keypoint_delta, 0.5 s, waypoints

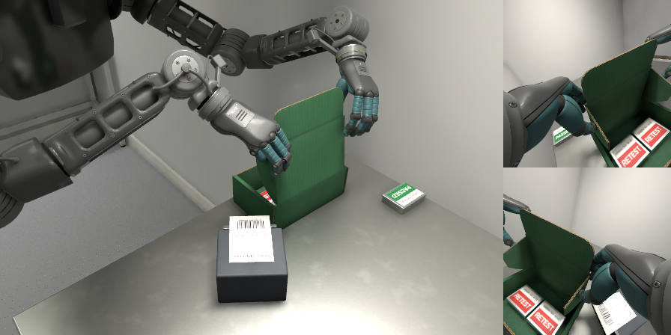R 38 453 634, 33 93 17, 79 -17 -60, 30, tips 14 24 124, 21 69 125, 4 69 125, -12 70 122. L 194 455 755, -23 93 -29, -41 18 89, 30, tips 14 -24 125, 21 -69 126, 4 -69 125, -12 -70 122. Camera 630, 0 60 80, 100 0 0

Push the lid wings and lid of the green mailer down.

R471536533519500479513491490t502500500i500500501m500500500r500500500 L474536536516499476507491485t504500500i500499499m500500499r500500500
